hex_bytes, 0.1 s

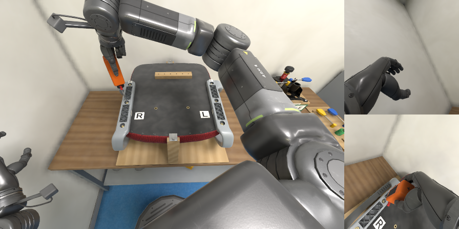R -209 271 443, -4 100 -3, -40 1 92, 36, tips 15 20 124, 23 71 125, 6 72 125, -10 43 56, -22 41 51. L -463 360 184, -39 29 87, 35 93 -15, 60, tips 15 -9 124, 21 -84 125, 4 -84 125, -13 -85 121, -28 -87 109. Base. Head -29 50. Camera 711, 0 77 64, 100 0 0

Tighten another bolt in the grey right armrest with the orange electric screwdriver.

8047F77CD800800800C7D8008008008008008008008008008008008008008008008008008008008008005FE800800800800800800800800800800800800800800800800800800800800
